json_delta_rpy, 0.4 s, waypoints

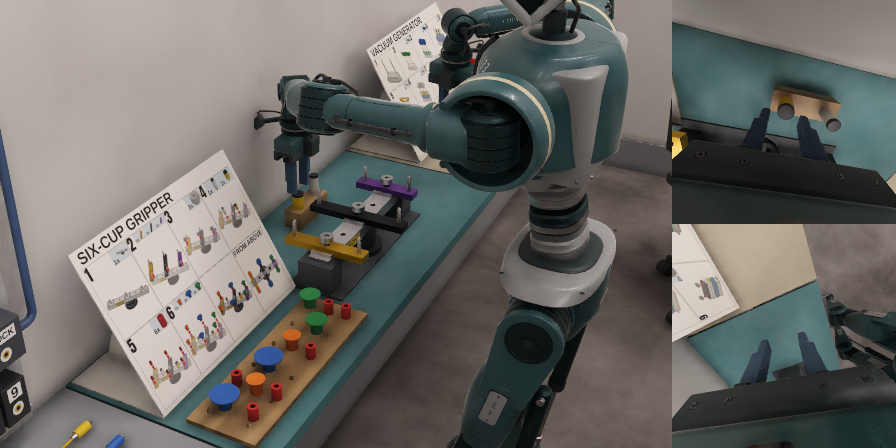R 326 -359 172, 0 -1 -100, -98 17 0, 39. L 541 -30 100, -1 1 -100, -1 -100 -1, 39. Base. Camera -351 1486 1027, 40 -76 -50, -88 -47 0

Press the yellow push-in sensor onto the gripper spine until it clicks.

{"left": {"position": {"x": 3.5, "y": -2.3, "z": -38.5}, "rotation": {"roll": -0.4, "pitch": -0.1, "yaw": 0.0}}}
